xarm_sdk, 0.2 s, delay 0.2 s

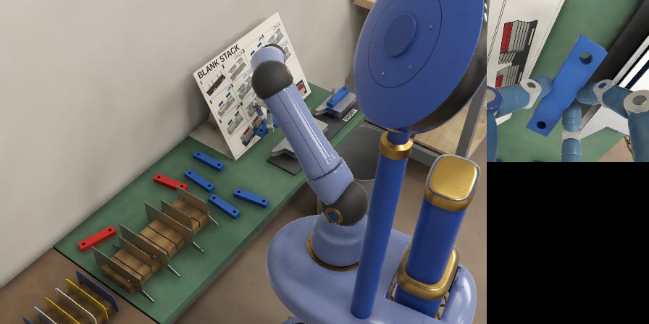R 414 -324 81, -1 0 -100, -98 19 1, 21, tips 0 -25 146, 12 10 143, -10 10 143. Base. Camera -226 1026 1379, 34 -63 -70, -88 -47 -1
arm.set_servo_cartesian([414.4, -323.6, 80.8, 179.5, -0.3, -100.7])
arm.set_gripper_position(123)
arm.move_thumb(0.0, -24.9, 146.4)
arm.move_index(11.9, 10.3, 143.4)
arm.move_middle(-9.9, 10.1, 143.3)
base.move(0.0, 0.0, 0.0)

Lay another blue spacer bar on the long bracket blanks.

arm.set_servo_cartesian([386.1, -334.9, 158.9, 180.0, -1.0, -100.2])
arm.set_gripper_position(35)
arm.move_thumb(0.0, -13.7, 142.1)
arm.move_index(8.1, 4.5, 141.0)
arm.move_middle(-6.0, 2.6, 140.3)
base.move(0.0, 0.1, 0.0)
